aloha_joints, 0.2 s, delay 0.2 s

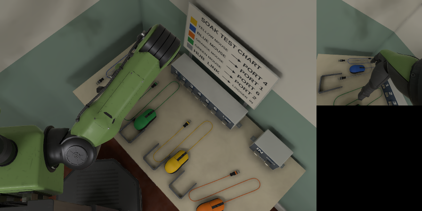R joints -53 138 137 -48 137, 410 -256 230, 0 0 -100, 100 0 0, 71, tips 15 -12 123, 16 105 124, 6 44 75, -10 40 66. Torso joints 810. Base. Camera -129 -375 1376, 35 -1 -94, -7 -100 -1
[-0.926, 2.403, 2.399, -0.830, 2.398, 0.74, 0.015, -0.012, 0.123, 0.016, 0.105, 0.124, 0.006, 0.044, 0.075, -0.010, 0.040, 0.066, 0.810, 0.000, 0.000, 0.000]

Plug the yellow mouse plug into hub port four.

[-0.911, 2.220, 2.268, -0.684, 2.092, 0.44, 0.015, 0.008, 0.117, 0.016, 0.083, 0.114, 0.006, 0.044, 0.075, -0.010, 0.040, 0.067, 0.810, 0.000, 0.000, 0.000]
